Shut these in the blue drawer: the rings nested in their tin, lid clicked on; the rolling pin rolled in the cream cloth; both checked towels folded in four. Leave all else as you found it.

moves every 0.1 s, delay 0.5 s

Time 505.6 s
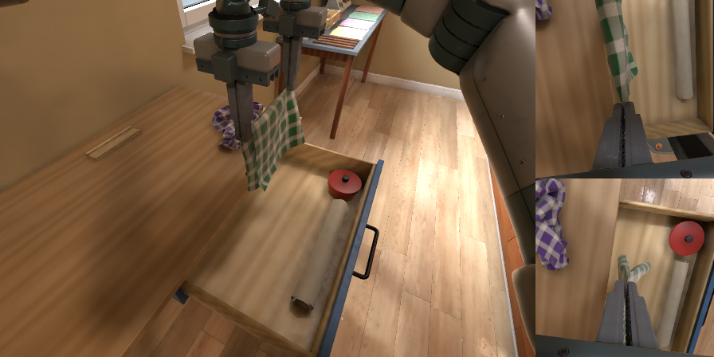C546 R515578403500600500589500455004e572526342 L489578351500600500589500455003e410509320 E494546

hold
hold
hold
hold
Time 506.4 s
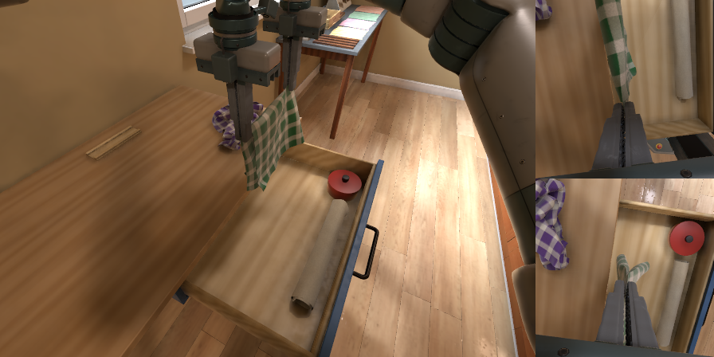C546 R515578403500600500589500455004e572526342 L489578351500600500589500455003e410509320 E494546

R501502498 L500502499
R501504498 L500504499
R501506499 L501505498
R501508499 L501507498
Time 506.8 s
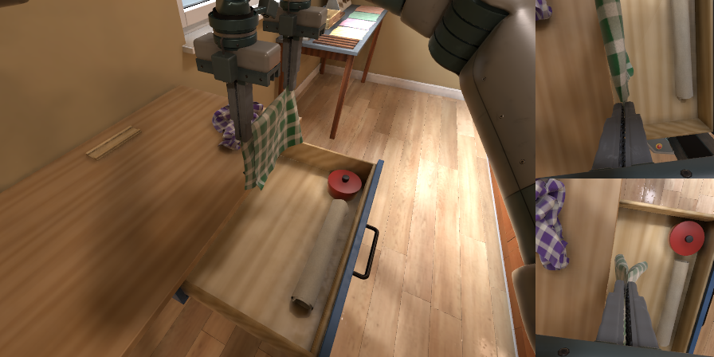C546 R515578403500600500589500455004e572526342 L489578351500600500589500455003e410509320 E494546

R502510498 L501509498
R502511498 L501512499
R503513498 L502514499
R503515498 L502516499
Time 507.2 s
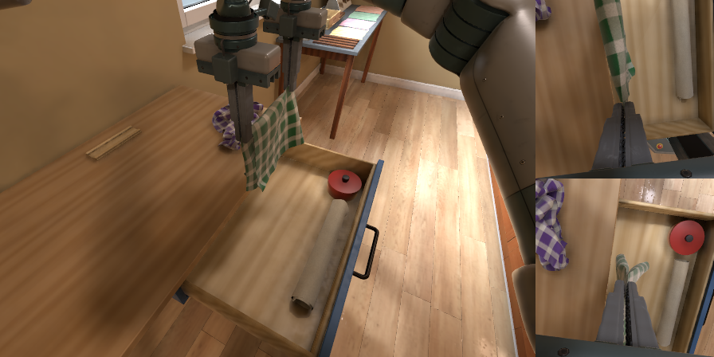C546 R515578403500600500589500454004e573526342 L489579351500600500589500454003e410509321 E494546

R503517498501500501500 L502517498501500500500
R502518498 L502518498
R502519498502500502500 L502519499501500501500
R502519498502500503500 L502519499501500502500
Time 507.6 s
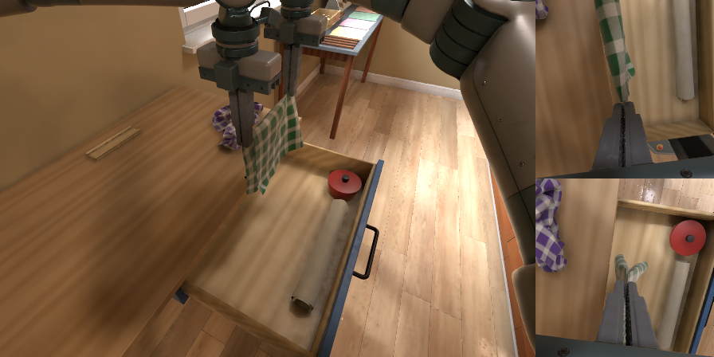C546 R516582403500600500589500454004e574528342 L489582351500600500589500454003e410512322 E494546

R502520499502500504500 L501520499501500502500
R502520499502500505500 L501519499502500502500
R501520499503500505500 L500520499502500502500
R500519499503500505500 L500520499502500502500
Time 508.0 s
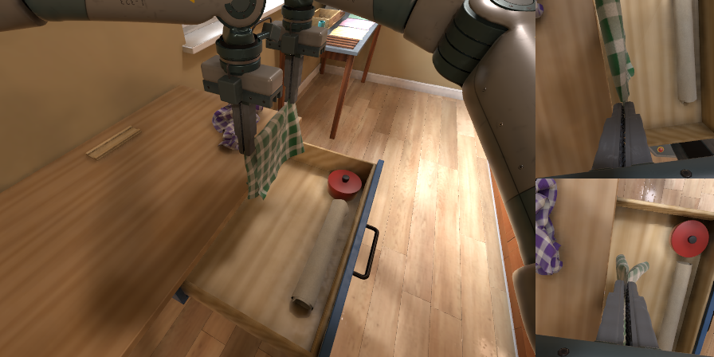C546 R517588403499600500589501454004e577532342 L490588351500600500589500454003e410514323 E494546

R500520499503500505500 L499520499501500503500
R499519499503500506500 L499519500501500503500
R499519500503500506500 L498519500501500503500
R498520500503500506500 L498519500502500503500
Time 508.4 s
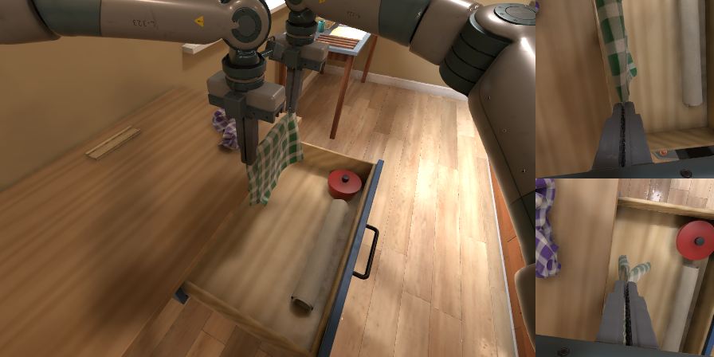C546 R517594403496600502589505454004e581535342 L491594351498600501589502454003e412516324 E494546

R497519500503500506500 L497520500
R496519500503500506500 L496520500502500502500
R496519500503500506500 L495519501502500503500e505508504
R495519501503500506500 L495519501e506507504
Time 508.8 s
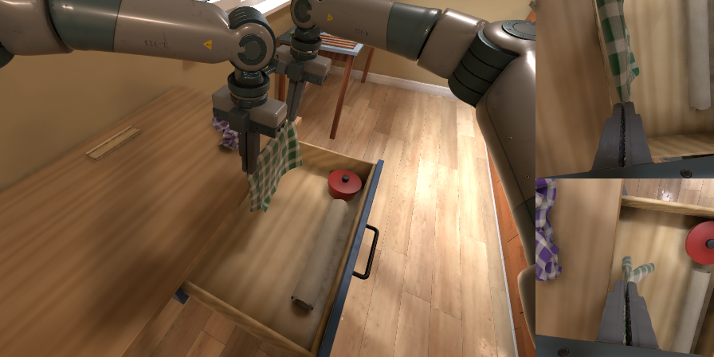C546 R517602403489599506588513454004e589541341 L491602351494600503589506454003e414520326 E494546

R495519501503500505500 L494519502502500503500
R494518502503500505500 L494519502
R493518502503500505500 L493519502501500503500
R492518502502500505500 L492518503501500502500
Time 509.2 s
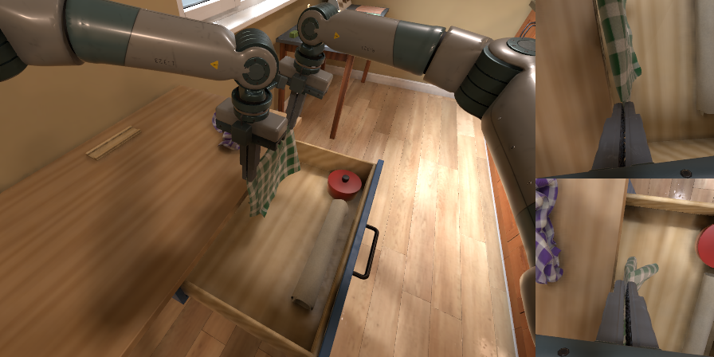C546 R517608404483598509587520455004e593546341 L490608352492600505588510454003e415522327 E494546

R492518502502500505500 L492518503501500502500
R492518502502500504500 L492517503502500502500
R493518502503500504500 L493518502
R495518501502500503500 L495518501501500502500
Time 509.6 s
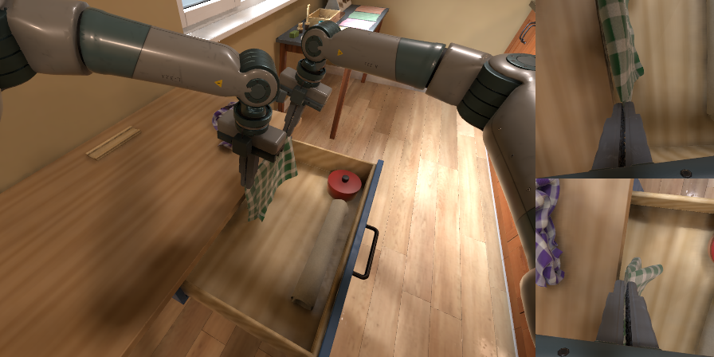C546 R515615405477597512586526456004e595551340 L488615353488599506588513454003e416525329 E494546

R499519500 L498519499
R502518498 L502518498
R506517496 L506517495
R509515494 L509515494
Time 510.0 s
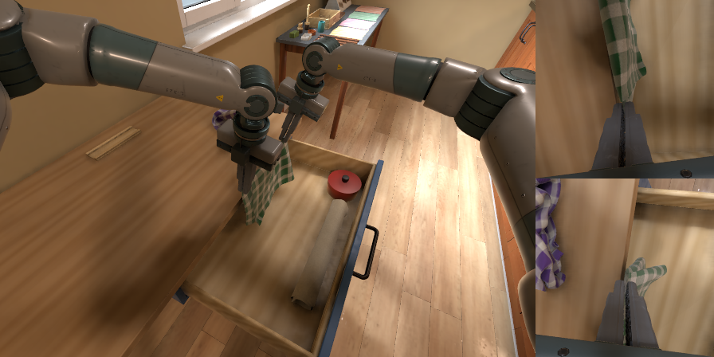C546 R513620406472595514584531456004e596555340 L486620354486599507588515455003e417527329 E494546

R512512492 L512513492
R514511491 L514511491
R515510490 L515511491
R516510491 L516510491
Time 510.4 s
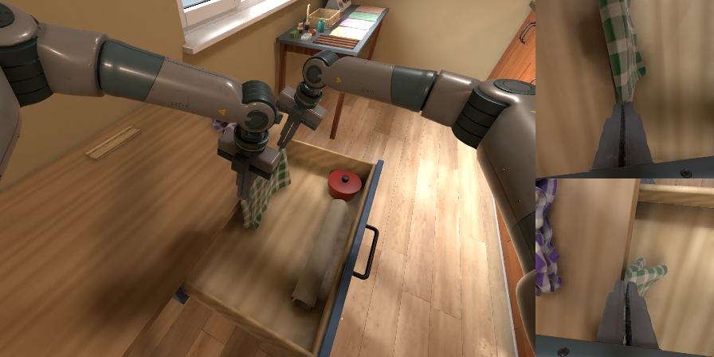C546 R512628406470594515584534457004e597560339 L485628354485599508588517455003e418532331 E494546

R515509491 L514510492
R514509492 L513509492
R511509492 L512509492
R510508493 L510508493
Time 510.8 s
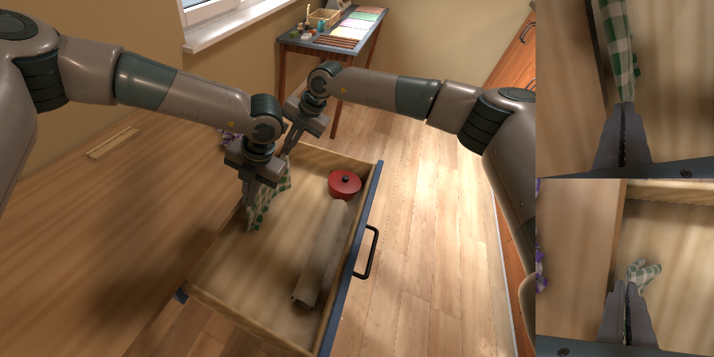C546 R516632404470594516583534457004e601562338 L489632352484598508588517455003e421534332 E494546

R508507494 L509508494
R507506495 L507506495
R506505496 L505505496
R504504496 L504503496
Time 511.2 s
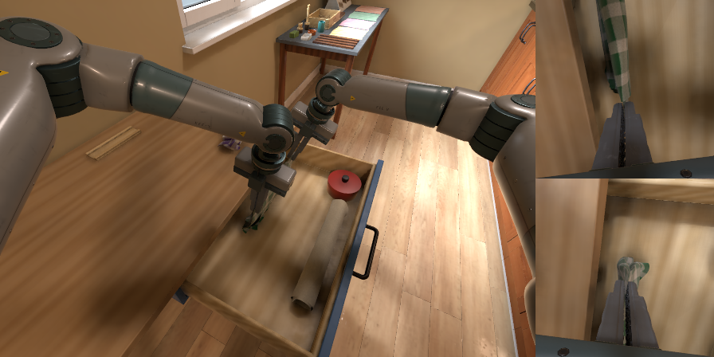C546 R521636401470594516583534457004e606564335 L494636350484598508587518455003e427537333 E494546

R503502497 L503502497
L502501498
R501500498
L500500498
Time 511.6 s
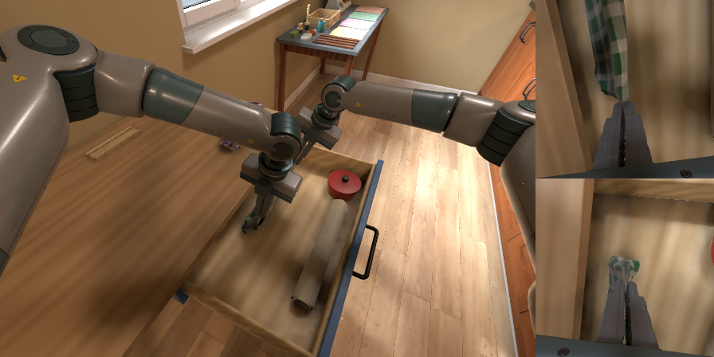C546 R524638400470594516583534457004e609565334 L497638348484598508587517455003e430539334 E494546

hold
R499499499
L499499499
hold
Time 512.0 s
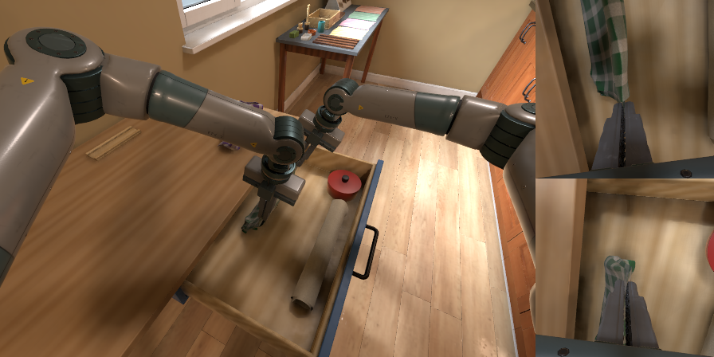C546 R525639399470594516583534457004e610565333 L498639347484598508587517455003e431539334 E494546

hold
R499498499 L499498499
R499497499 L499497499
R499495499 L499495499
R499493499 L499494499
R498491499 L499492499
R498489500 L498490500501500501500
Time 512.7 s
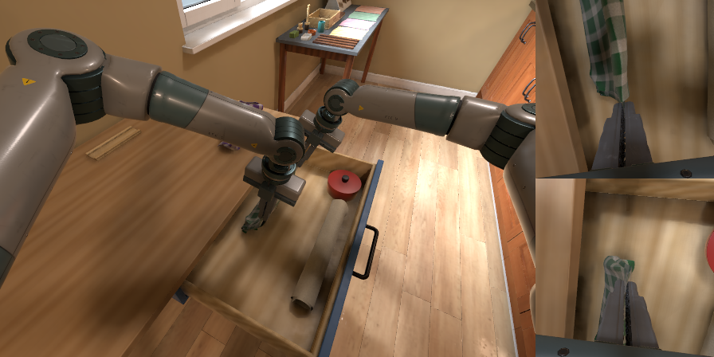C546 R525640399470594516583534457004e610566333 L498639347484598508587517455003e431540334 E494546

R498488500 L498488500
R498486499e498492502 L498487499501500502500e503488498
R499485499e499492501 L499485499501500502500
R500483498e501491500 L500484498501500502500
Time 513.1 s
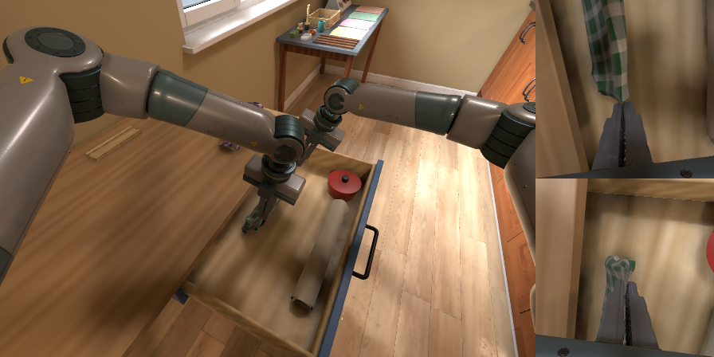C546 R525638399470594516584534457004e610565333 L498638347484598508587517455003e431539334 E494546

R502482498e501491500 L502482498501500502500
R503482497 L503483497501500503500
R505483495 L505483496501500503500
R508484494 L507484495502500503500
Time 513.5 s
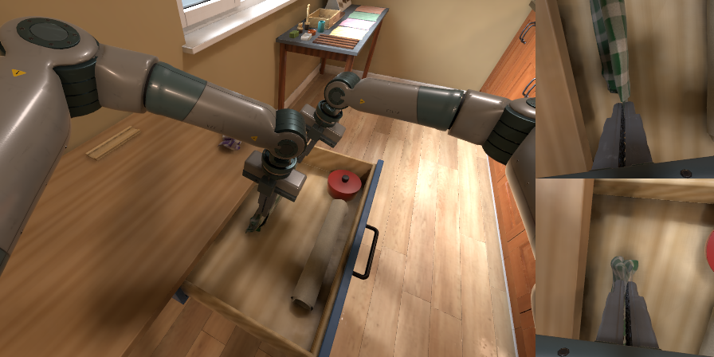C546 R525634399470594516583534457004e610562334 L498634347483598509587519455003e431535333 E494546

R510485494 L509486493
R511487493 L511487493502500503500
R511489492 L512489492
R512490492 L513490492501500503500
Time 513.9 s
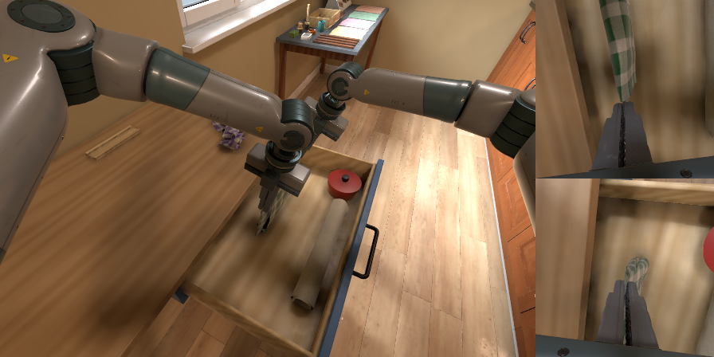C546 R526629399470594516583534457004e611559333 L499629347481598510587522455003e433531333 E494546

R513491492 L513492491501500503500
R513492492 L514493491502500503500
R514494491 L514495491
R515496491 L514496491502500502500
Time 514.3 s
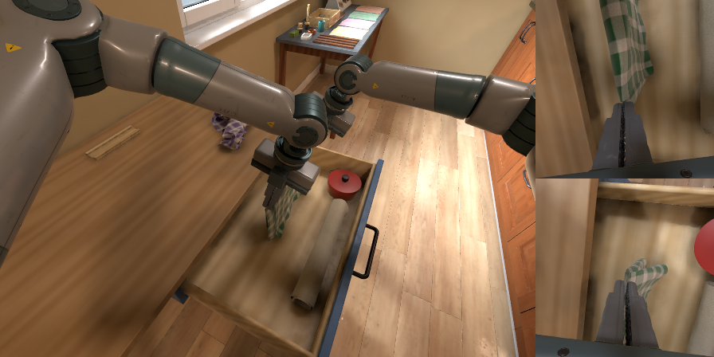C546 R529624397470594516583534457004e615557331 L502624345477597512586526456003e439527332 E494546

R515497491 L514497491501500502500
R515498491 L515498491501500503500
R515499491 L515499491
R515499490 L515500491501500502500
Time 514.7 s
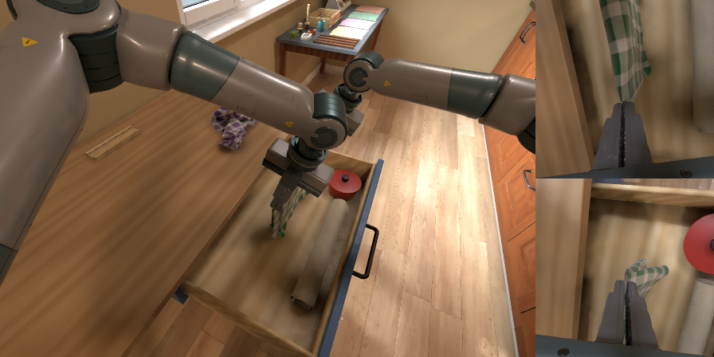C546 R534622395470594516583534457004e619556328 L507622343474596513585529456003e445526331 E494546

R515500491 L515500491502500502500
R514502491 L514502491
R513504491 L514504491
R512507492 L512508493
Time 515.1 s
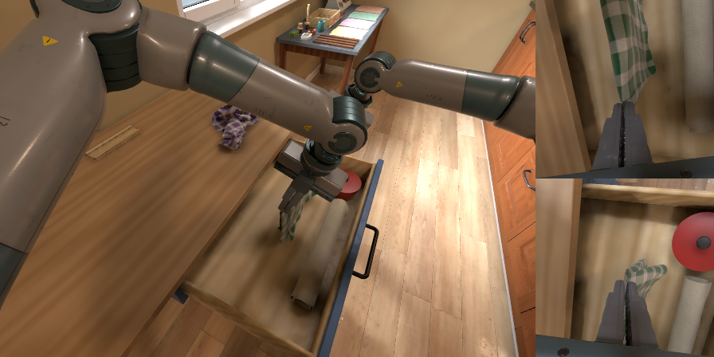C546 R539622392470594516583534457004e623556325 L512622340472595514584532456003e452525331 E494546

R510510494 L510511494
R506514496 L506513496
R502515497 L502515497
R498516499 L498515499
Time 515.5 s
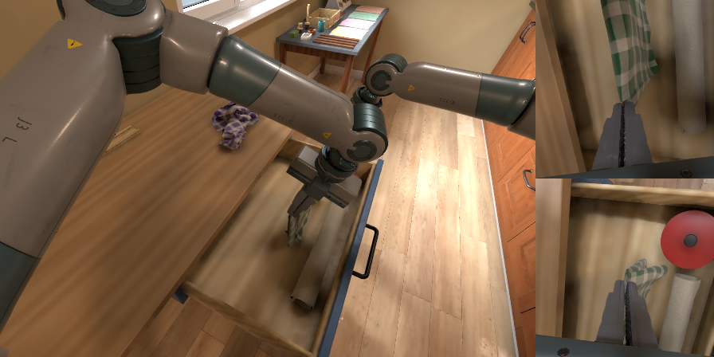C546 R544623389470594516583534457004e627556322 L517623338470594516584534457003e458526330 E494546

R495514501 L494515501
R492514503 L492514502
R490513503 L490513504
R489512504 L489512504
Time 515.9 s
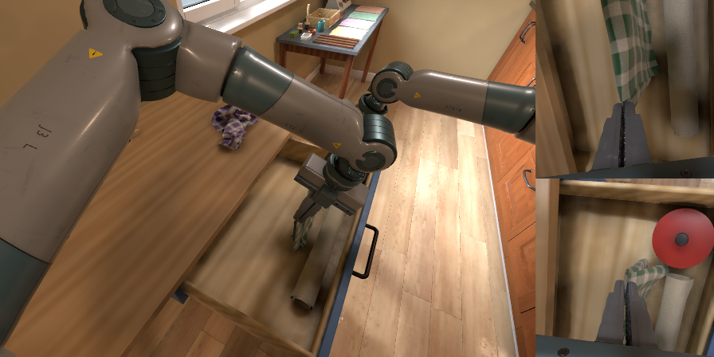C546 R546626388470594516583534457004e629558320 L519626336470594516584534457003e461528330 E494546

R489511504 L489511504
R489509504 L489510504
R489509504 L490509504
R491507504e490503507 L490508504
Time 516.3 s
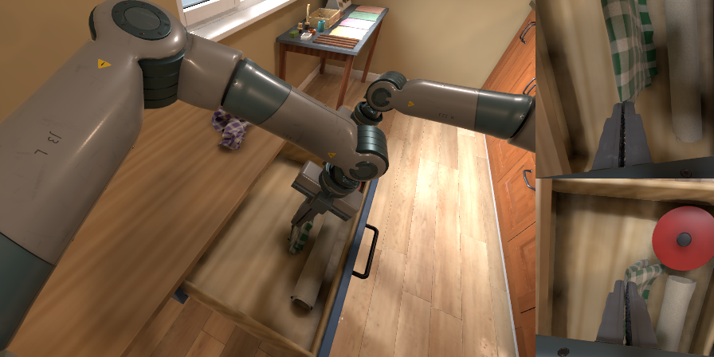C546 R545632389470594515584534457004e628561322 L518632337470594516584534457003e461532331 E494546

R492506503e493502505 L491507503
R493505502e493501505 L493505502
R494504501 L494504501
R495502501 L496502501
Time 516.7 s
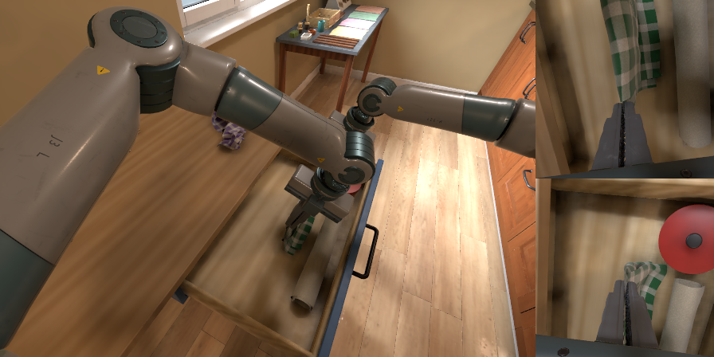C546 R541636391470594515584534457004e625563324 L514635339470594516584534457003e458534332 E494546

R496501501 L496502500
hold
hold
hold
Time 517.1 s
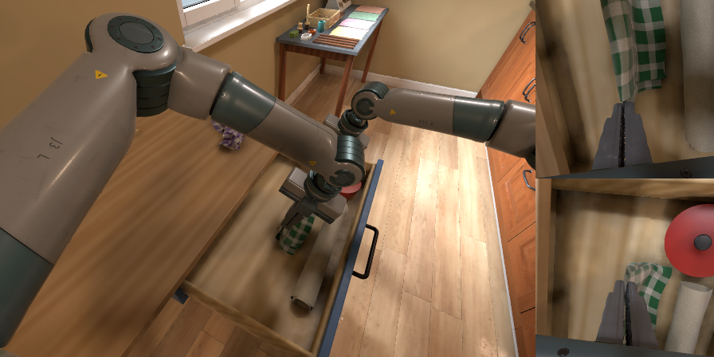C546 R539638392470594515584534457004e623563325 L512638340470594516584534457003e457535332 E494546

hold
R498500499 L498500500
R497501500501500501500 L497501501500500501500
R495503501 L495504502
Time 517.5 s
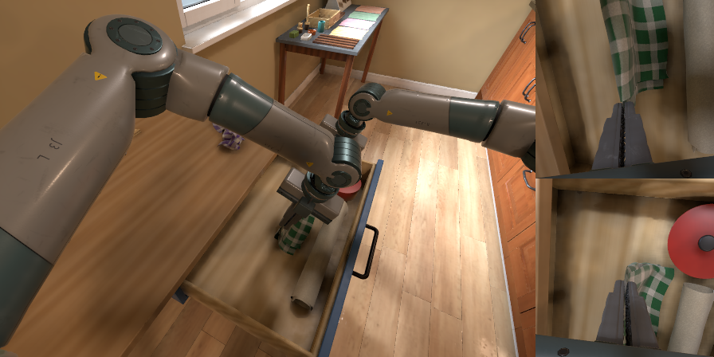C546 R538639392470594516584534457004e622564326 L511639340470594516584534457003e456536333 E494546

R492506503 L492506503501500501500
R489509504 L489509504501500501500
R486512505501500501500 L486511505
R484513506 L485514506
R484514507 L484515507501500501500
R484514507 L484516507
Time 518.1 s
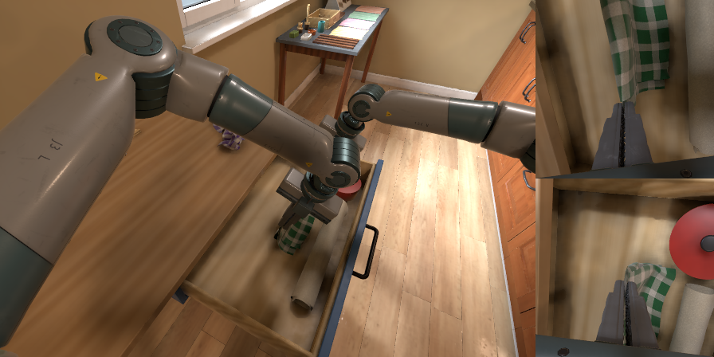C546 R538640393469594516583535457004e621564326 L510640341469594516583534457003e456537333 E494546

R484515507501500501500 L483515507
R484515507 L483515507
R483516507 L483515507501500501500
R483515507501500501500 L483516507
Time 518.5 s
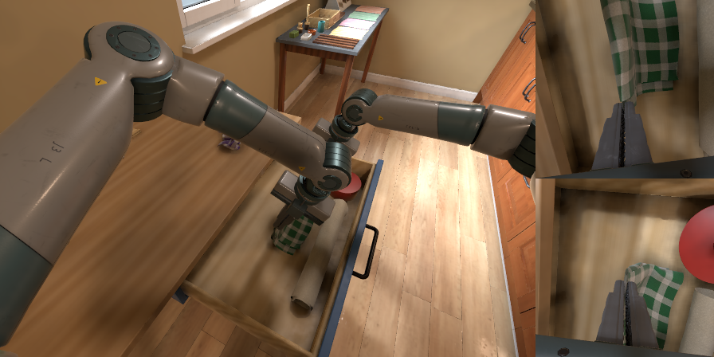C546 R534644395468593517583536457004e617567328 L506644343468593516583535457003e453539334 E494546

R483515507 L484515507
R484515507 L484515507
R484515507501501501500 L484515507501500501500
R484515507 L483516507
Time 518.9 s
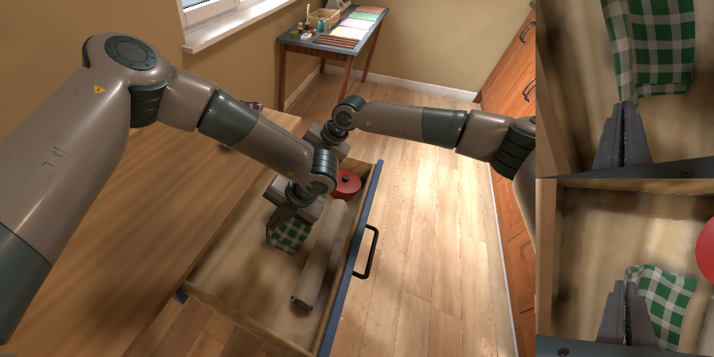C546 R528649397467593517583537457004e612571331 L501649346468593517583537457003e450542334 E494546

R484515507501500501500 L483516507e494508501
R483516507501500501500 L484516507501500501500e495509501
R484516507 L484515507
R484515507501500501500 L484515507
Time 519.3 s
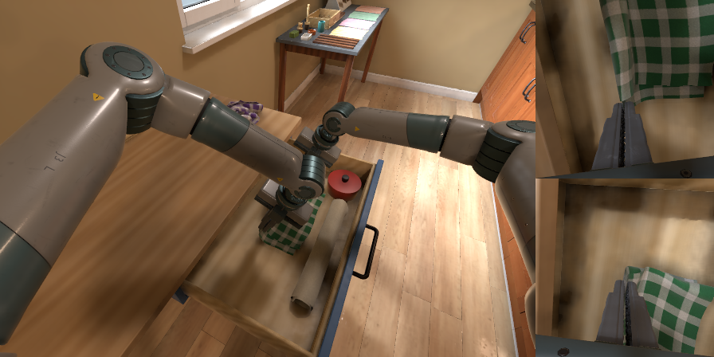C546 R523654400467593517582538458004e607574333 L496654348467593517582537457003e447545335 E494546

R485514506 L484515507500500501500
R486512505501500501500 L486513506
R489510504 L489511504
R492507503501500501500 L492507503501500501500
